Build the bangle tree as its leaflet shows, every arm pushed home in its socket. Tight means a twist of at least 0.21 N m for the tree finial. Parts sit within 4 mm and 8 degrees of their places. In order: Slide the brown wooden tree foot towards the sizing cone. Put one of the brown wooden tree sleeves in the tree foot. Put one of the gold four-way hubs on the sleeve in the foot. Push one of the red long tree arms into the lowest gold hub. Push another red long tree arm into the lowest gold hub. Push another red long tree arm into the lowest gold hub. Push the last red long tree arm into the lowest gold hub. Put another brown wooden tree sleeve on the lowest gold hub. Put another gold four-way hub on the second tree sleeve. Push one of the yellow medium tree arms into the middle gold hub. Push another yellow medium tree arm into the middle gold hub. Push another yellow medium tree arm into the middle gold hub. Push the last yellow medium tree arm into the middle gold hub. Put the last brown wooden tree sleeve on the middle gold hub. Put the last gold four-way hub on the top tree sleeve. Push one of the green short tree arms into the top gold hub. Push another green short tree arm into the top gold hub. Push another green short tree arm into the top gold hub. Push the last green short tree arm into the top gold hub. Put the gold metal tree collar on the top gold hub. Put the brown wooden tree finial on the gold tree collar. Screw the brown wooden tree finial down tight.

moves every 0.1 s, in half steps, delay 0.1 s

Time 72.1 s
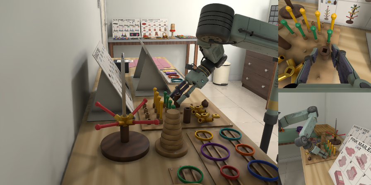C520 R542590481430567474465499594038e555510420

hold
hold
hold
hold
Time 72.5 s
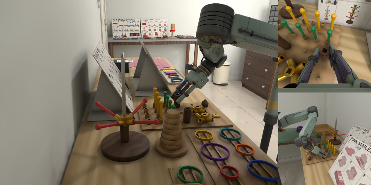C520 R542590481430567474465499594027e555510420

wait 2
R499480501
R497458497
R490434480
R479422459
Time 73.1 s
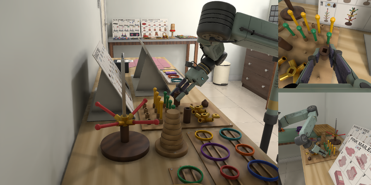C520 R542586481431567474465499594027e556507419

R467416441
R460424430e538478397
R454426426499498501500e541492394
R451428423499496501500e547492400
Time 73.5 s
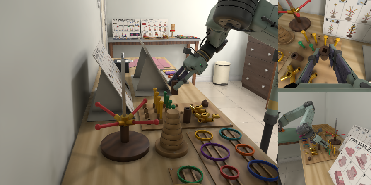C520 R536570470431567475465499594027e563498402

R449430424499496501500e545508407
R448432423e546512414
R445434423500496500500
R445432423
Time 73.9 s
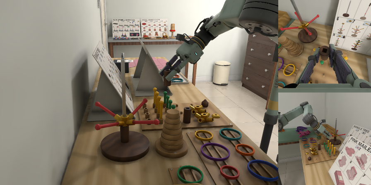C520 R526555454431568473463500593027e573499382

R445432423499496501500
R445436425e537512452
R445436425500496503500e526530457
R442436423e526524463
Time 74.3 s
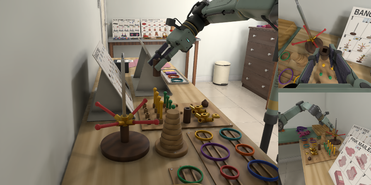C520 R516543440432567471461500592027e583498370

R441434421499496501500
R444436424
R444434424500496500500
R444434424
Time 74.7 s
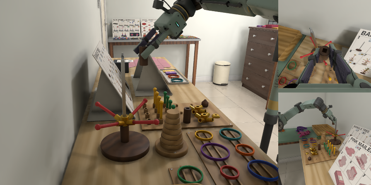C520 R503528423433567470459500591027e588500364

R446440427500496503500
R453452437
R467472455499498501500
R483492475
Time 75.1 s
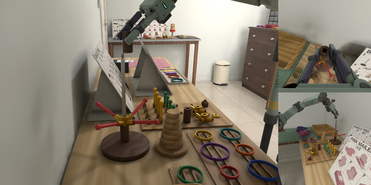C520 R493517409433567469457500590027e591499362

R493502490
R497502497
hold
hold
